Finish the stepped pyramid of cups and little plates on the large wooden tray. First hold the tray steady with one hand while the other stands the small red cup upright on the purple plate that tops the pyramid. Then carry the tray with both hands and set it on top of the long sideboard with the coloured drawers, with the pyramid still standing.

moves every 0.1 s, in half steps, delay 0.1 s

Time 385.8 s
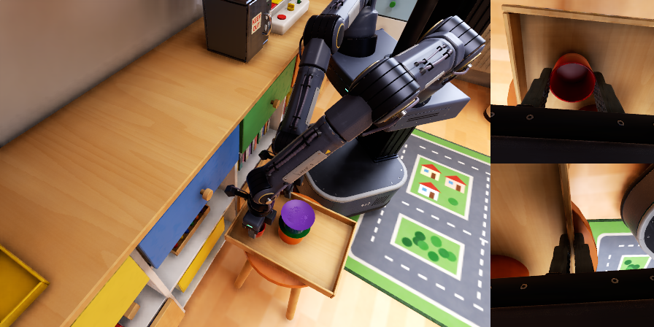C551 R542692368514599492549500587006e557584429 L513689337500600500549500587051e565571349

hold
hold
L503486501
L503468501
L502444499
L502424499
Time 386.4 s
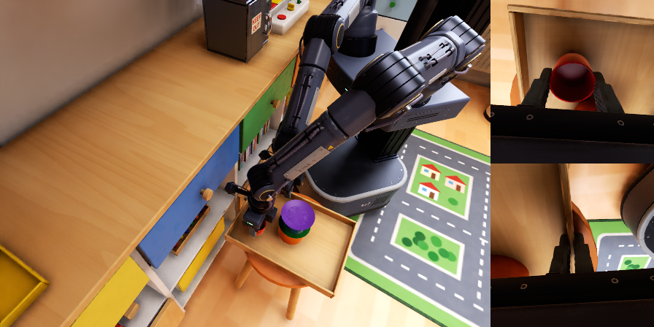C551 R542692368514599492549500587006e557584429 L514684337500600500549500587050e566568348

L500410500
L503406501
L512412500
L522416498e531444498
L546436496
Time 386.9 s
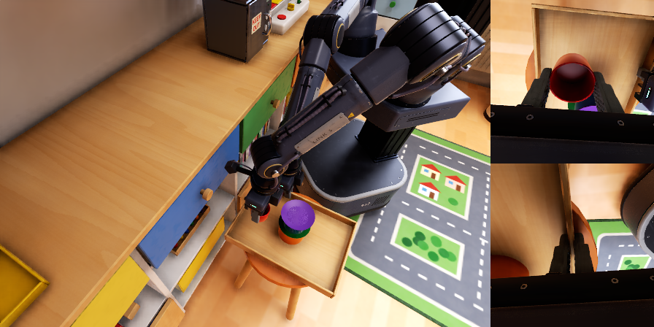C551 R542692368514599492549500587006e557584429 L515660337500600500549500587050e571550349

L570456493
L586478493
L587498495501502502500
L580514494
L565522496
